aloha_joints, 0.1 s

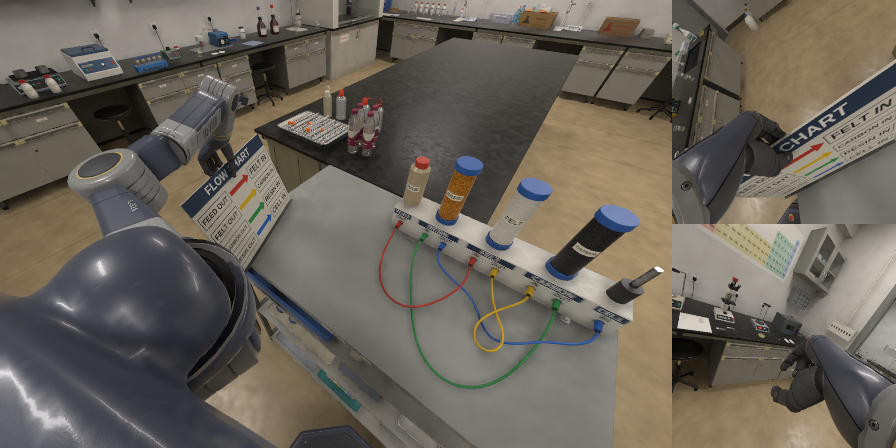R joints 80 15 -49 124 -62 -108 64, 198 -539 262, -11 -54 -84, -56 -66 50, 15, tips 15 26 124, 15 69 126, 7 43 74, -10 40 66, -22 39 59. L joints 76 89 -82 47 62 -92 81, 399 695 242, 9 -24 -97, 37 -89 26, 2, tips 16 -43 123, 21 -62 125, 4 -58 124, -13 -58 121, -27 -58 110. Torso joints 750. Base. Head 39 46. Camera 96 54 692, 54 43 -72, 63 -78 0
[1.324, 1.560, -1.435, 0.815, 1.089, -1.610, 1.419, 0.02, 0.016, -0.043, 0.123, 0.021, -0.062, 0.125, 0.004, -0.058, 0.124, -0.013, -0.058, 0.121, -0.027, -0.058, 0.110, 1.403, 0.257, -0.856, 2.165, -1.080, -1.890, 1.122, 0.16, 0.015, 0.026, 0.124, 0.015, 0.069, 0.126, 0.007, 0.043, 0.074, -0.010, 0.040, 0.066, -0.022, 0.039, 0.059, 0.750, 0.000, 0.000, 0.000, 0.679, 0.802]

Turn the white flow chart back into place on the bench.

[1.325, 1.575, -1.423, 0.846, 1.094, -1.642, 1.440, 0.00, 0.018, -0.067, 0.111, 0.020, -0.048, 0.120, 0.004, -0.054, 0.122, -0.012, -0.054, 0.119, -0.027, -0.057, 0.109, 1.406, 0.255, -0.855, 2.165, -1.078, -1.886, 1.122, 0.16, 0.015, 0.025, 0.125, 0.015, 0.069, 0.126, 0.007, 0.043, 0.074, -0.010, 0.040, 0.066, -0.021, 0.039, 0.060, 0.750, 0.000, 0.000, 0.000, 0.678, 0.802]
